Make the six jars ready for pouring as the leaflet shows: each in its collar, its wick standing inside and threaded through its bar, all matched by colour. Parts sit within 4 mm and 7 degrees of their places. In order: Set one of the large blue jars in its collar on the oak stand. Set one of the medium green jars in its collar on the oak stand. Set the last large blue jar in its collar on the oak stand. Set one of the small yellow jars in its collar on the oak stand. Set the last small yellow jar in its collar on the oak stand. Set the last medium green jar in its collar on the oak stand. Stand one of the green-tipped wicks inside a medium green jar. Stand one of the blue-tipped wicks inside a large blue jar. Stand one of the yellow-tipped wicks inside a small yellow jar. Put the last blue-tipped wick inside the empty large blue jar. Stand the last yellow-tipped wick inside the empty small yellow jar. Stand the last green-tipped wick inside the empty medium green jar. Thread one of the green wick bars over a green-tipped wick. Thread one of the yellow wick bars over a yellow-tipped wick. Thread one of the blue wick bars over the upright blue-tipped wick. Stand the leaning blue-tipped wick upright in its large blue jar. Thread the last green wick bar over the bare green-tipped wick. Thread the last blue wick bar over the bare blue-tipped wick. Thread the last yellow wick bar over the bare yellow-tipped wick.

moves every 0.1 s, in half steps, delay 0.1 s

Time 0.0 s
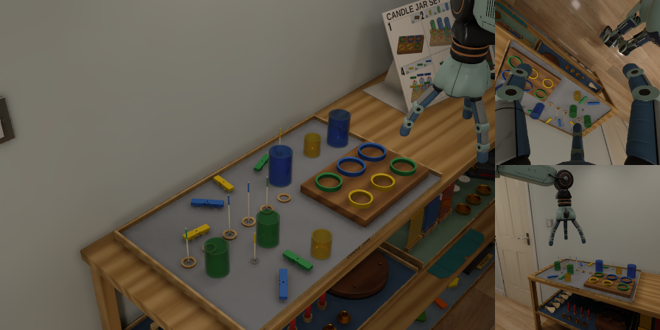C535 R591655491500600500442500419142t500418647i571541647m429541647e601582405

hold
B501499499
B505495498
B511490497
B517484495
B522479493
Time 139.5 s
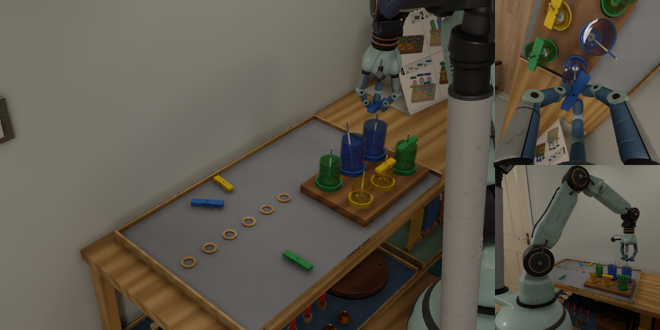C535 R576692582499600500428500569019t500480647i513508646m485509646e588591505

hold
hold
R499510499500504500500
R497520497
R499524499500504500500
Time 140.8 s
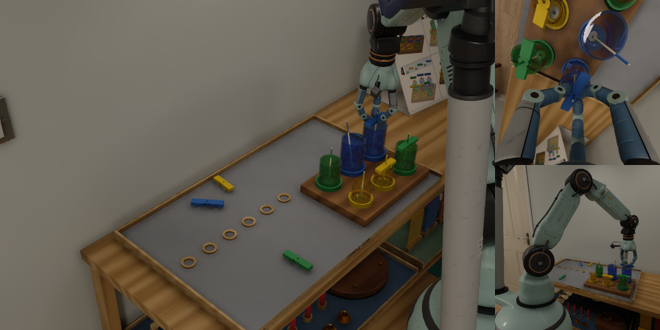C535 R576702582500600500430500571019t500480647i513508646m485509646e587593509

hold
hold
Rt500503499i500499500m500498500
Rt500501500i499500500m501500500
Rt500498500i502501500m498501500
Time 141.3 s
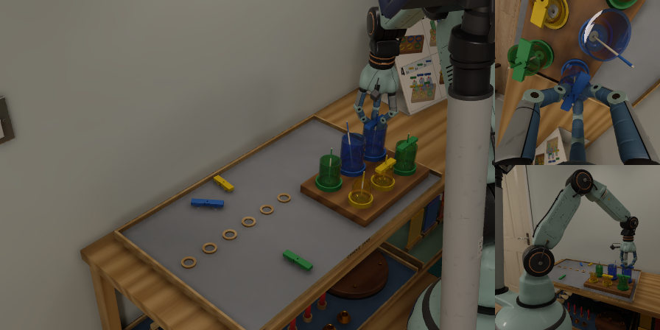C535 R576704582500600500430500571019t500480647i513508646m485509647e587594509

Rt500496500i504502500m496502500
Rt500491499i511505500m491504500
Rt500493499
Rt500497500
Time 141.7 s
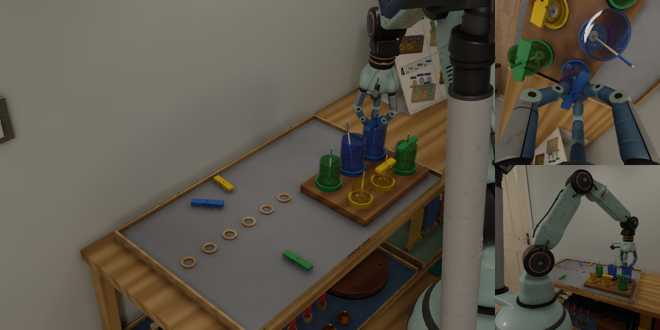C535 R576704582500600500430500571028t500476647i517511646m482512647e587594509

hold
Rt500501500
hold
R500490500
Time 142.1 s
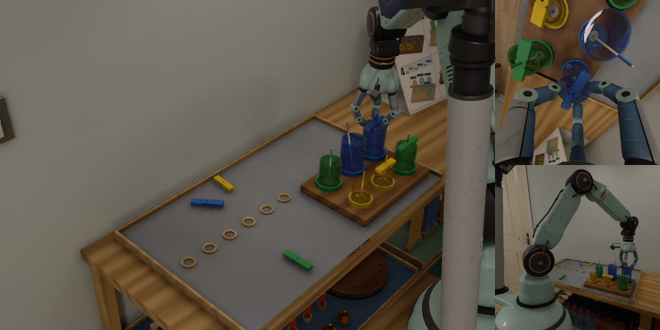C535 R576704582500600500430500571039t500473647i524514646m477514647e587594509

R500478500
R499464499
R499452499
R499452499499500499500
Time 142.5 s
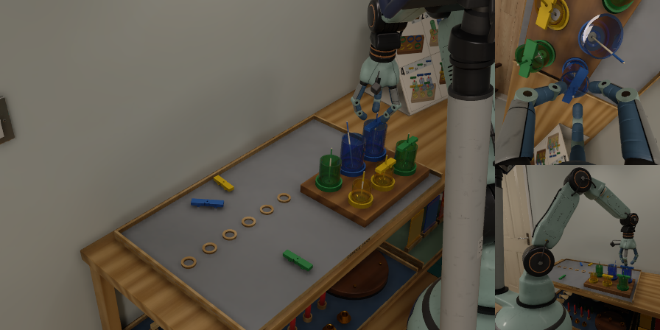C535 R576698582500600500430500571039t500473647i524514646m476514647e587592507

R496460498494500497500
R482468495486500494500
R462478492478500491500
R444490490472500488500
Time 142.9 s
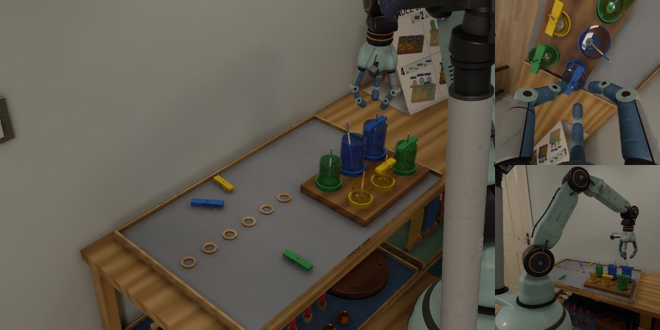C535 R573689580503600493430507571039t500473647i524514646m476514647e587591506

R432502489469500485500
R432512489471500486500
R445522486475500488500
R465526486482500492500
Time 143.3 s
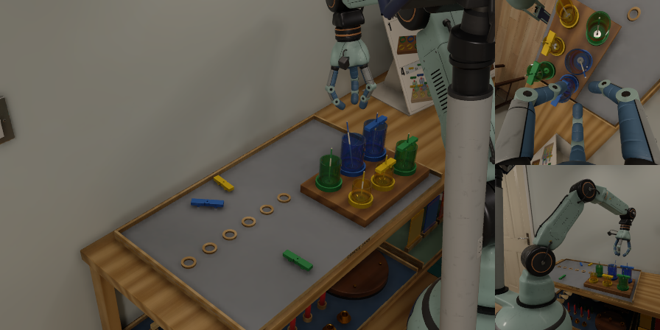C535 R560690578513595472432529567039t500473647i524514646m476514647e579601515

R486522491
R499514493
R502508496500500500500
R501504499
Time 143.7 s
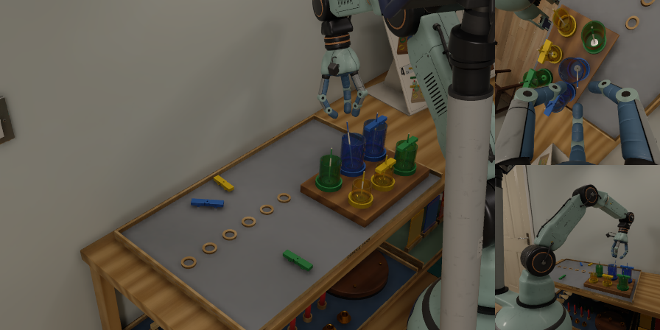C535 R557694575516593467433535565039t500473647i524514646m476514647e576606519

hold
hold
hold
R502510496t500505500i497498500m504497500
R503522492
